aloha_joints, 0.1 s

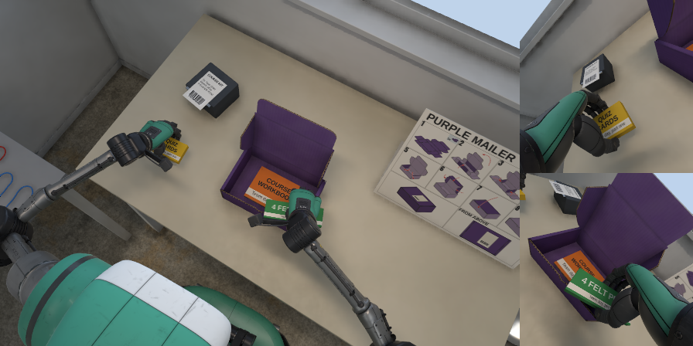R joints 61 46 -56 126 46 -85 50, 463 -87 122, -3 2 -100, 96 27 -2, 45, tips 14 17 124, 21 77 125, 4 77 125, -13 78 122, -27 73 109. L joints 17 67 -13 121 47 -67 36, 493 314 73, 3 0 -100, -100 1 -3, 53, tips 15 -12 124, 21 -80 125, 4 -80 125, -12 -80 121, -27 -77 109. Torso joints 240. Base. Camera 161 -154 1197, 31 17 -93, 45 -89 -1
[0.289, 1.162, -0.220, 2.109, 0.814, -1.169, 0.625, 0.55, 0.015, -0.012, 0.124, 0.021, -0.080, 0.125, 0.004, -0.080, 0.125, -0.012, -0.080, 0.121, -0.027, -0.077, 0.109, 1.068, 0.811, -0.969, 2.195, 0.809, -1.484, 0.878, 0.47, 0.014, 0.017, 0.124, 0.021, 0.077, 0.125, 0.004, 0.077, 0.125, -0.013, 0.078, 0.122, -0.027, 0.073, 0.109, 0.240, 0.000, 0.000, 0.000]

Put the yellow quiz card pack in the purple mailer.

[0.293, 1.160, -0.225, 2.108, 0.822, -1.164, 0.609, 0.39, 0.015, -0.032, 0.121, 0.021, -0.069, 0.124, 0.004, -0.075, 0.124, -0.013, -0.077, 0.122, -0.027, -0.077, 0.109, 1.134, 0.580, -1.073, 2.065, 0.633, -1.622, 1.068, 0.32, 0.014, 0.035, 0.121, 0.020, 0.066, 0.124, 0.004, 0.072, 0.123, -0.012, 0.076, 0.121, -0.027, 0.073, 0.109, 0.241, 0.000, 0.000, 0.000]
